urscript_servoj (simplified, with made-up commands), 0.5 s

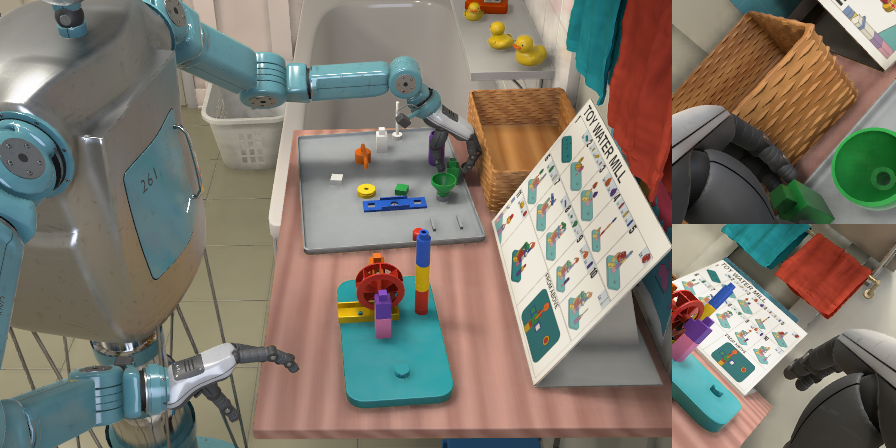R joints 46 74 -118 131 -79 -59 124, 310 -206 99, 60 30 -74, 66 34 67, 96, tips 15 -12 123, 21 106 124, 4 106 125. L joints 28 42 -8 68 44 -56 -5, 541 495 45, 0 0 -100, -100 -9 0, 34, tips 15 -23 124, 21 -71 126, 4 -71 125. Torso joints 396. Base. Camera 578 -925 930, -16 79 -59, 98 18 -4
right: servoj([0.8091, 1.2888, -2.0517, 2.2842, -1.3833, -1.0258, 2.1729])
right: rq_move(0)
right: set_thumb([0.015, -0.012, 0.123])
right: set_index([0.021, 0.106, 0.124])
right: set_middle([0.004, 0.106, 0.125])
left: servoj([0.4897, 0.7289, -0.1378, 1.1828, 0.7723, -0.9703, -0.0862])
left: rq_move(166)
left: set_thumb([0.015, -0.023, 0.124])
left: set_index([0.021, -0.071, 0.126])
left: set_middle([0.004, -0.071, 0.125])
set_torso([0.396])
set_base([0.000, 0.000, 0.0000])

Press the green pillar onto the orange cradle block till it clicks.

left: servoj([0.4896, 0.7257, -0.1387, 1.1756, 0.7713, -0.9625, -0.0901])
left: rq_move(192)
left: set_thumb([0.015, -0.027, 0.124])
left: set_index([0.021, -0.065, 0.126])
left: set_middle([0.004, -0.066, 0.125])
